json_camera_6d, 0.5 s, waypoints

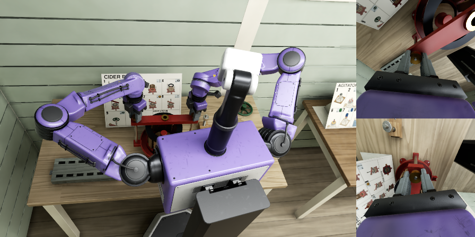R 75 -14 1211, -9 62 78, 37 75 -55, 29. L -192 -7 1171, -10 62 78, 78 53 -33, 29. Base. Camera 1198, 9 -62 -78
{"right": {"position": [0.075, -0.014, 1.211], "rotation": [0.923, -0.242, 0.299, 0.375, 0.745, -0.552], "gripper": 0.029}, "left": {"position": [-0.192, -0.007, 1.171], "rotation": [0.617, -0.573, 0.540, 0.781, 0.532, -0.328], "gripper": 0.029}, "base": [0.000, 0.000, 0.000]}

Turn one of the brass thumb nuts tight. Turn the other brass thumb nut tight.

{"right": {"position": [0.074, -0.014, 1.211], "rotation": [0.995, 0.095, 0.038, -0.050, 0.776, -0.628], "gripper": 0.023}, "left": {"position": [-0.192, -0.006, 1.172], "rotation": [0.891, -0.291, 0.348, 0.443, 0.727, -0.526], "gripper": 0.023}, "base": [0.000, 0.000, 0.000]}
